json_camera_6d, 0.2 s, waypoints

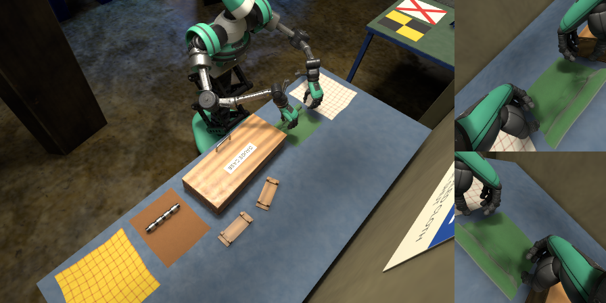R 313 -157 1527, -8 46 89, 87 46 -16, 26, tips 15 26 124, 21 67 125, 4 67 125, -12 67 122, -27 69 109. L 440 -261 1606, -16 51 85, -47 -79 38, 25, tips 15 -26 125, 21 -67 125, 5 -66 125, -12 -67 121, -27 -69 109. Base. Camera 2069, 2 -57 -82
{"right": {"position": [0.313, -0.157, 1.527], "rotation": [0.482, -0.761, 0.434, 0.872, 0.462, -0.159], "gripper": 0.026, "thumb": [0.015, 0.026, 0.124], "index": [0.021, 0.067, 0.125], "middle": [0.004, 0.067, 0.125], "ring": [-0.012, 0.067, 0.122], "little": [-0.027, 0.069, 0.109]}, "left": {"position": [0.440, -0.261, 1.606], "rotation": [-0.865, 0.340, -0.369, -0.475, -0.793, 0.382], "gripper": 0.025, "thumb": [0.015, -0.026, 0.125], "index": [0.021, -0.067, 0.125], "middle": [0.005, -0.066, 0.125], "ring": [-0.012, -0.067, 0.121], "little": [-0.027, -0.069, 0.109]}, "base": [0.000, 0.000, 0.000]}

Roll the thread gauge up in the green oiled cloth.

{"right": {"position": [0.311, -0.159, 1.521], "rotation": [0.481, -0.763, 0.433, 0.875, 0.446, -0.186], "gripper": 0.026, "thumb": [0.015, 0.026, 0.124], "index": [0.021, 0.067, 0.125], "middle": [0.004, 0.067, 0.125], "ring": [-0.012, 0.068, 0.122], "little": [-0.027, 0.069, 0.109]}, "left": {"position": [0.442, -0.265, 1.603], "rotation": [-0.867, 0.336, -0.369, -0.476, -0.779, 0.408], "gripper": 0.026, "thumb": [0.015, -0.026, 0.125], "index": [0.021, -0.066, 0.126], "middle": [0.004, -0.066, 0.125], "ring": [-0.013, -0.067, 0.122], "little": [-0.027, -0.069, 0.109]}, "base": [0.000, 0.001, 0.000]}
